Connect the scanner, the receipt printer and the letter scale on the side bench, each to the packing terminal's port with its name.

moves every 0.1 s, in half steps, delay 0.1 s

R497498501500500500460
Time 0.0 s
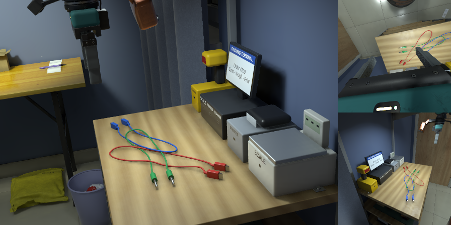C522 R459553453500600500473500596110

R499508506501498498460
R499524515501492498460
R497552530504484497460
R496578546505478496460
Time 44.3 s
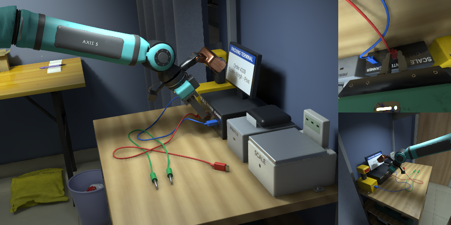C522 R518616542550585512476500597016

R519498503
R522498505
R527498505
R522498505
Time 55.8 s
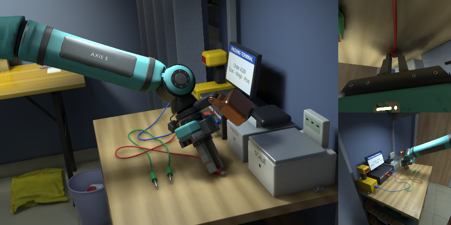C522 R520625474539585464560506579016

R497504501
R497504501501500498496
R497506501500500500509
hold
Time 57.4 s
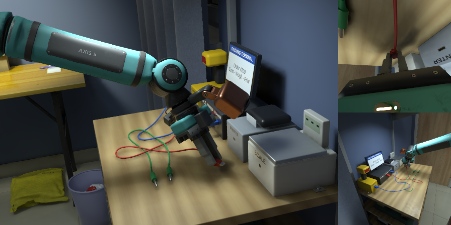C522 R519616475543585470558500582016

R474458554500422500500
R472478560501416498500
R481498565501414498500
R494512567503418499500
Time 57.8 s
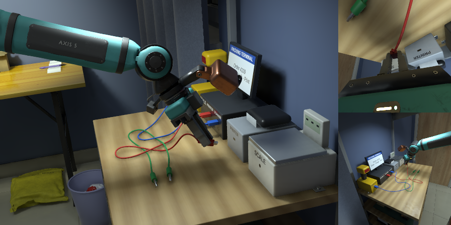C522 R515609484552585491517500599016

R516524559502436501500
R535530548502456501500
R545532535500476500500
R540526526501486498500
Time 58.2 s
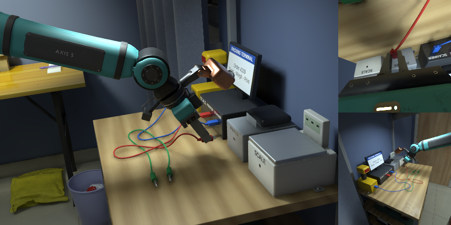C522 R519613493551585510480500598016

R526514516
hold
hold
hold
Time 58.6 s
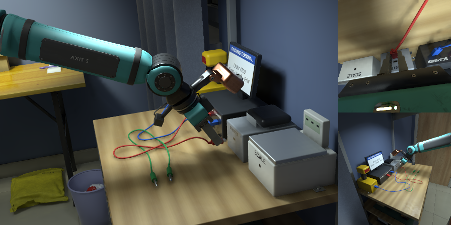C522 R523616496551585513476500597016

hold
R509498496499500502500
R519498494
R525498495
R521498500
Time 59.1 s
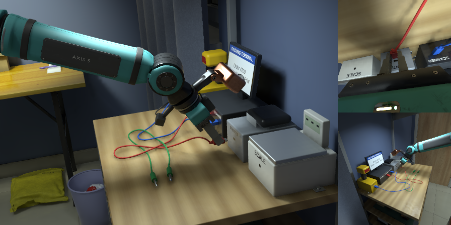C522 R525616495551585512476500597016

R514496503
R512496504
R512496504
R512498504
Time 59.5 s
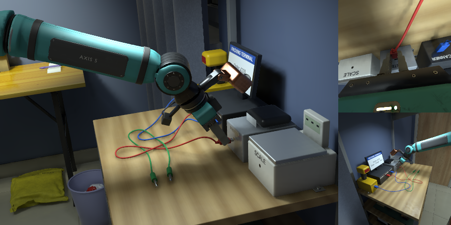C522 R528616496551585512476500597016

R513498505
R518498505
R524498506
R526500507
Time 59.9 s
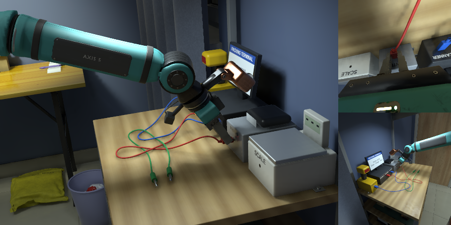C522 R530616496550586512476500597016

R520498506
R518500505
R510500503
R502500501
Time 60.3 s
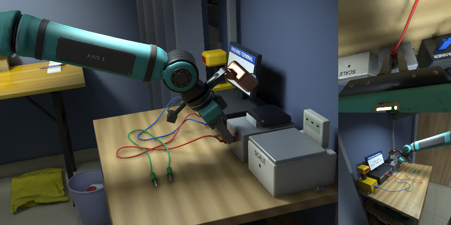C522 R531616496548587512476500597016

R498500499
R496498500
R496498500
hold
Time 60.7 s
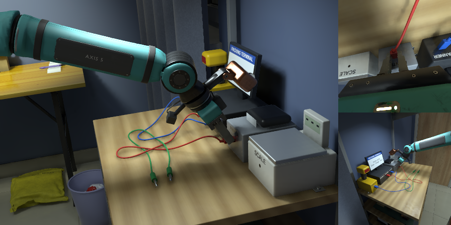C522 R531616496550585512476500597016

hold
R497498501500500500517
hold
hold
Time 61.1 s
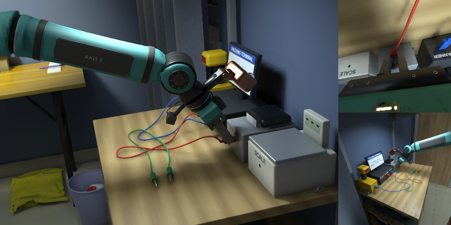C522 R531616496551585512476500597033

hold
R494488499
R486474497
R472452494500502500500
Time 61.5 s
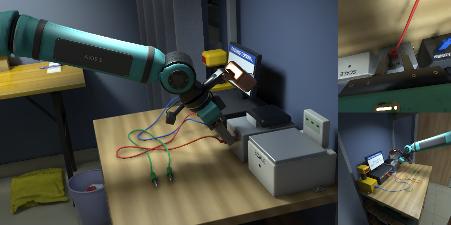C522 R530615496551585512476500597033

R462434491500504500500
R449426484500520500500
R439434474500546500500
R436452468500570500500
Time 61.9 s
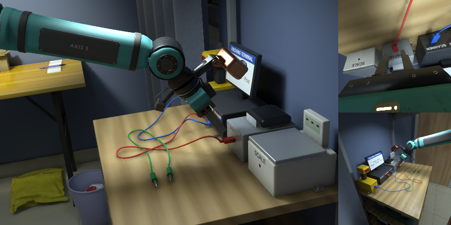C522 R522604493552585507487500599033

R436470466500582500500
R441486466497588501500
R443496467497590501500
R442498464497594501500
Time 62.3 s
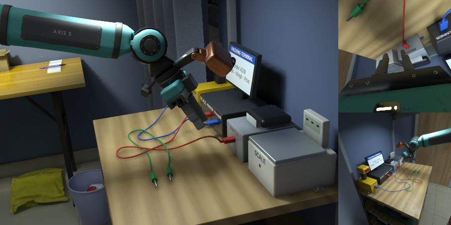C522 R512600488548586481537500593033

R441500466498596499500
R438504467498596499500
R437508469499596502500
R436516468499596502500
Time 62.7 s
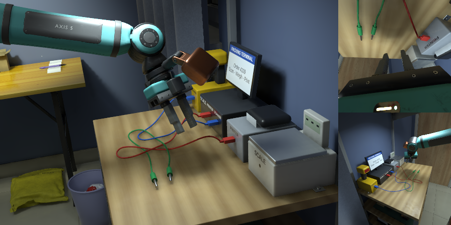C522 R501601482531586458581499558033

R436526471499594502500
R442542478499582502500
R460562486498558504500
R477572492498532504500
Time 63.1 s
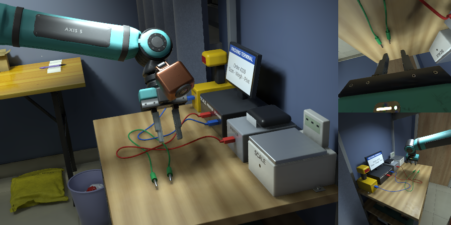C522 R492607477507586449599499512033

R490568497
R494550499
R497528501
hold
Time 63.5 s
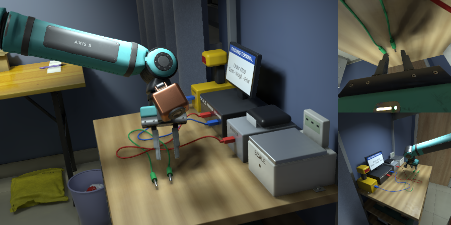C522 R491618477503585448600500507033

hold
hold
R497516501501502498500
R498534499
R498542499
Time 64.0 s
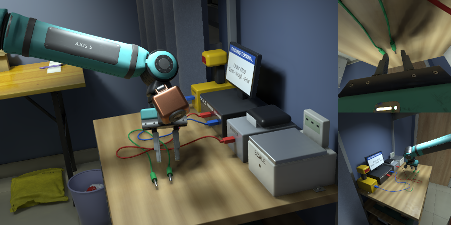C522 R491619477503585448600500506033

R498536499
R497522501
R497514501
hold
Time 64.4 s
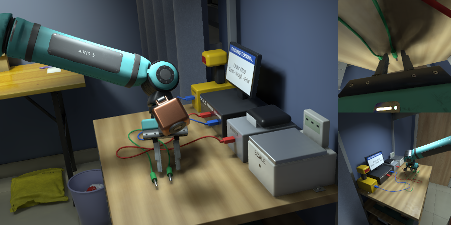C522 R491626477503585448600500506033

R498502499
R498502499500500500466
hold
hold
hold
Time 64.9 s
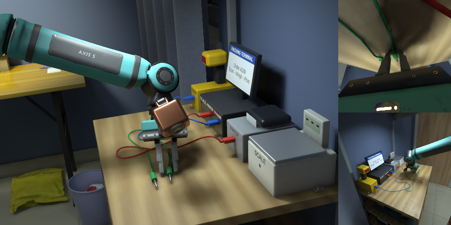C522 R490626477503585448600500506013

hold
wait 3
R500484500
R500464500
R499434502500498500500
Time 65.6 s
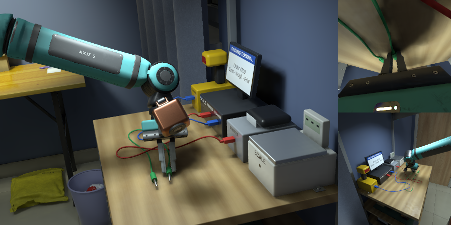C522 R491624477503585448600500506012

R499416511500492500500
R502418544500470500500
R503434579500446500500
R505460614500424500500
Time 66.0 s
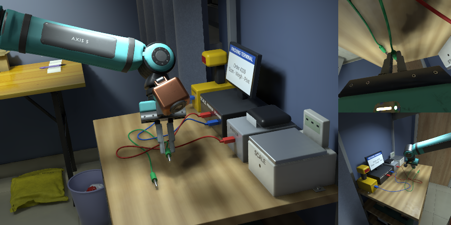C522 R491611483510585449598501521012

R506480633501412498500
R505494643501406498500
R505500648501404498500
R504500650503404499500
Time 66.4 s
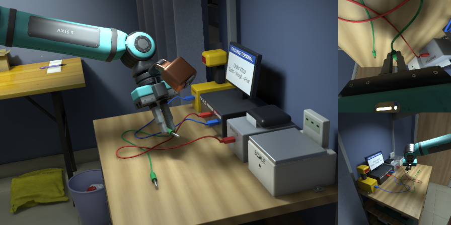C522 R492609507535585461573501568012

R503500651503404499500
R502500653503404499500
R501500650503404499500
R509506641503410499500
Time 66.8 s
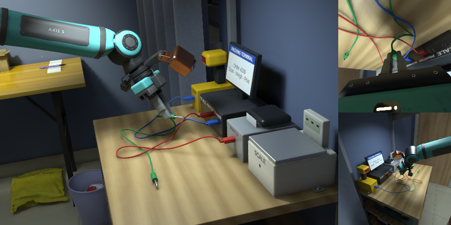C522 R493609533550585486525501597012

R522514625504420500500
R537524597504440500500
R547530568503458499500
R547530543503472499500
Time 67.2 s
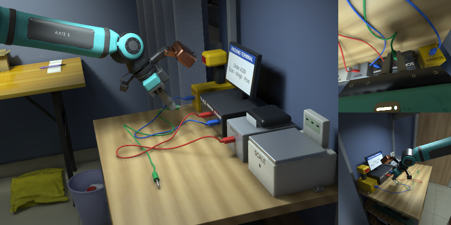C522 R498613552551586508485500599012

R541524529503482499500
R526512514503490499500
R511504506500496500500
R502500501
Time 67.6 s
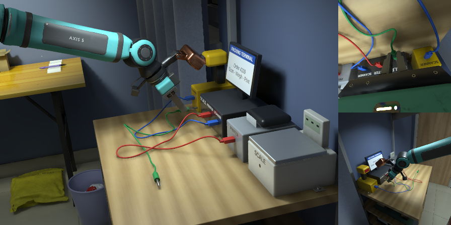C522 R504616556550585513477500597012

hold
hold
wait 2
R499496497
R500496496
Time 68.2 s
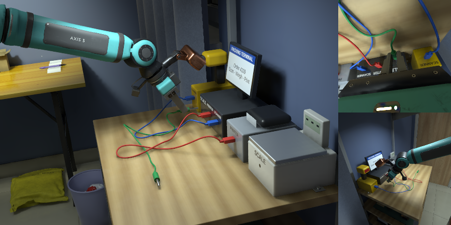C522 R504616556550586512477500597012

hold
hold
hold
R506498501
R512500502501498498500
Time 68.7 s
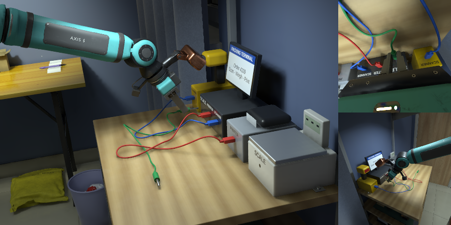C522 R504616556550586512477500597012

R516500504
R514498503
R512494502
R512496502
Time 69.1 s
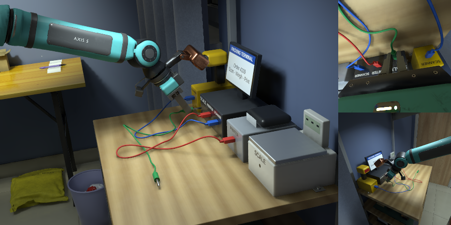C522 R507616556551585513476500597012

R512498502
R516498504
R520498504
R527498505
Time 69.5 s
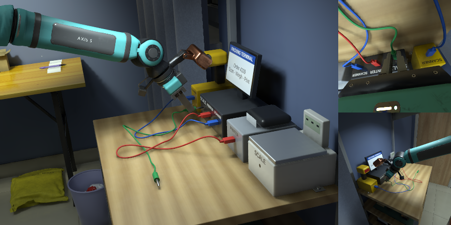C522 R510616557551585513476500597012

R528498506
R530496507
R531496505
R535498507
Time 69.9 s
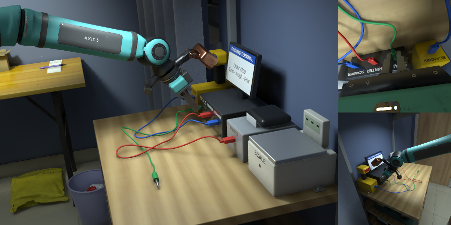C522 R514616558550586512476500597012

R527498505
hold
R508498502
R500498500
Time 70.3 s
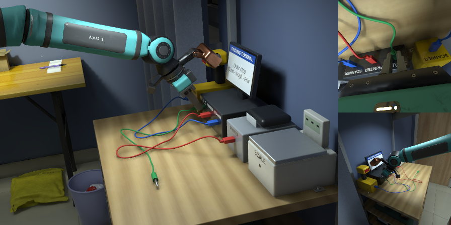C522 R515616558549586512476500597012

R496498498
R495498497
R495498497
hold
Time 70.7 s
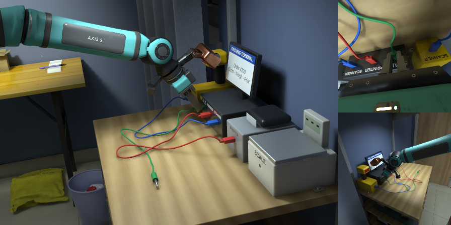C522 R515616558550586513476500597012

hold
R498496499500500500500
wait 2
R496496498
R498496499
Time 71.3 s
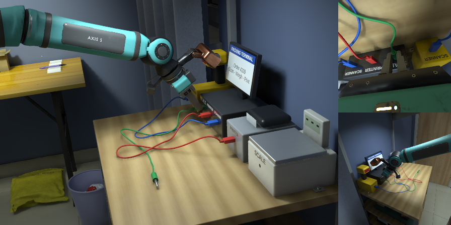C522 R515616558550586513476500597012

hold
hold
hold
R498496499500500500522
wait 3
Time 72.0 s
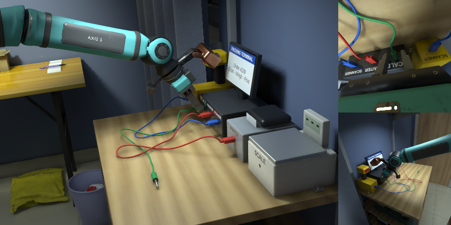C522 R515616559550586513476500597034

R496494498
R488482496501500498500
R477464492
R465440488501502498500
R457428479501506498500
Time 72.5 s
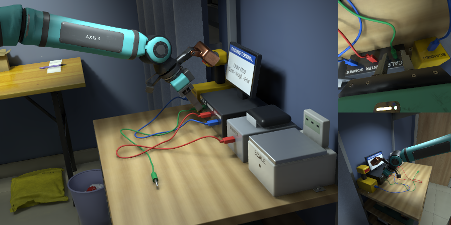C522 R513613558551585513476500597034

R452428454500520500500
R450438424500536500497
R452460386500558500500
R455480360498574499500
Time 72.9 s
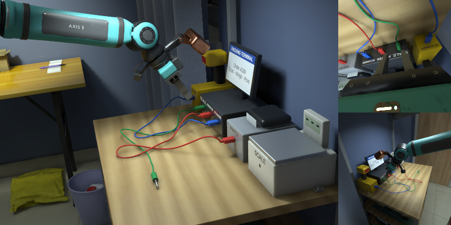C522 R505602549552585506489499599031

R456494345497584501500
R454500340497586501500
R453500341497586501500
R451500340498588499500
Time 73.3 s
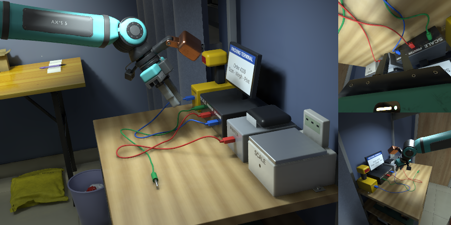C522 R498601523549585481537499593031

R451500342498588499500
R449500341497588501500
R449500346499586502500
R449506353499584502500
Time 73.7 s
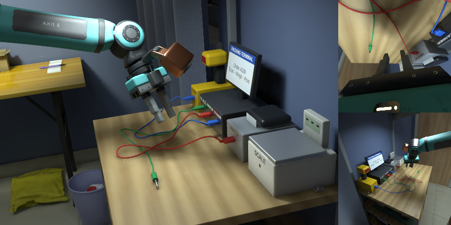C522 R489601496533585460578499562031

R454522369499574502500
R462542393496562503500
R473564431496540503500
R485574465
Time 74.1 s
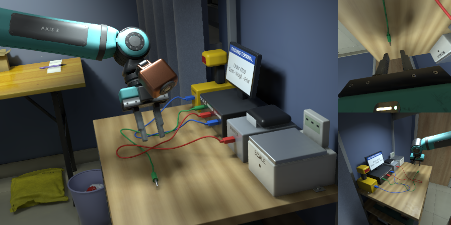C522 R482605474513585450597499524031

R493568487
R497554496500502500500
R498530499
hold
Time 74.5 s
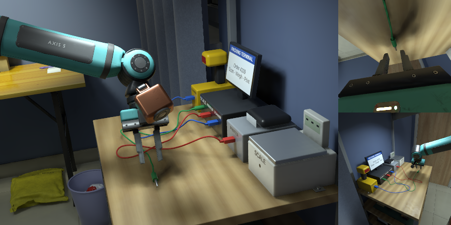C522 R481617472510585448598500519031

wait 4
R499498502
hold
hold
R497498501
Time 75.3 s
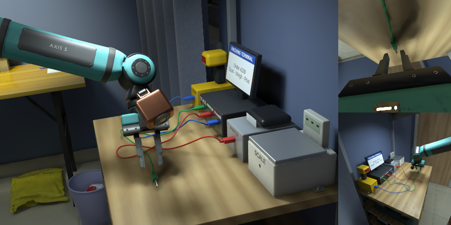C522 R481618472510585449598500518031

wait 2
R498500499
R501508498
R504516497
R504524497
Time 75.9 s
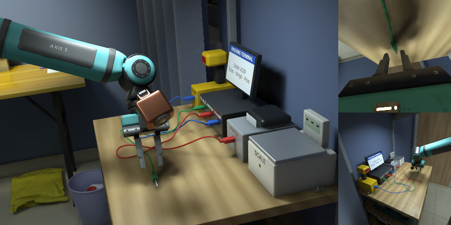C522 R482619472510585449598500518031

R501526498
R498528499
R497526501
R497520501
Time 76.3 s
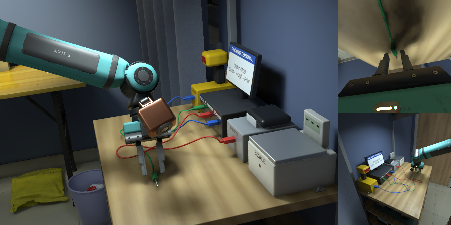C522 R482624471510585449598500518031

R498514499
hold
hold
R500502500500500500469
hold
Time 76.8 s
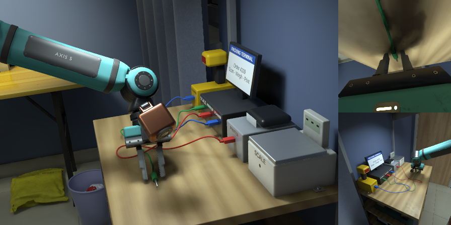C522 R482626471510585448598500518031

hold
hold
R498502499
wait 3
R498482499
R498462499500498500500
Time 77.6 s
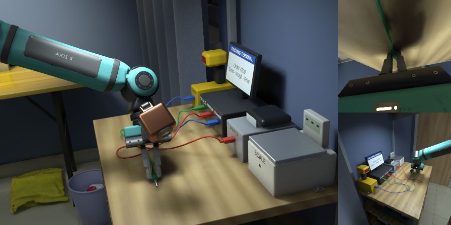C522 R482626471510585448598500518012

R502430496500494500500
R510414494500484500500
R532420483500460500500
R555438473500434500500
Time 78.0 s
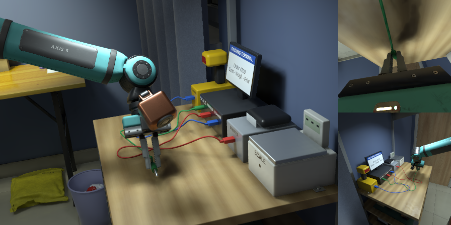C522 R483615471512585449597500524012

R571466465500414500500
R578484465499404497500
R575494465500404496500
R571496470500408496500
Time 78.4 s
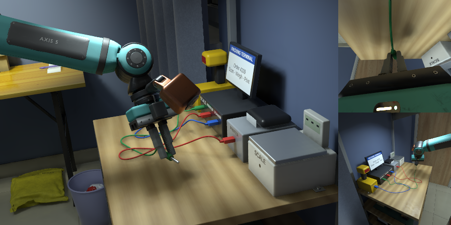C522 R495609465534586461573501568012

R565496471502416496500
R560498473501422498500
R557498474501424498500
R561504476501426498500
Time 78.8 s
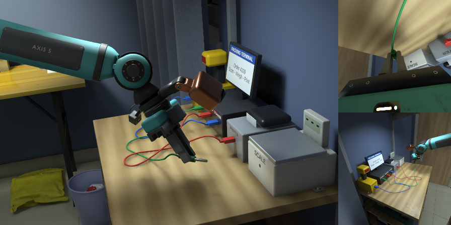C522 R507609461549586483531501595012

R568510479501428498500
R573516482501436498500
R572524489501450498500
R566526495501466498500
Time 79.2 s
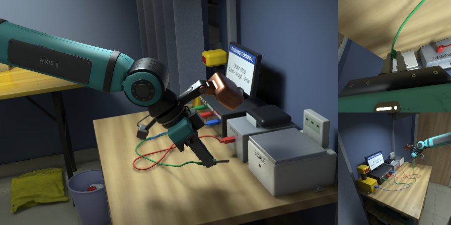C522 R519612457552585505490500600012

R556526498501478498500
R538518502500486500500
hold
R504500502
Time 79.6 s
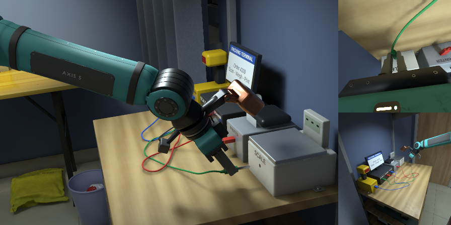C522 R528616456551585512477500597012

hold
hold
R506498501498500499500
R514496503
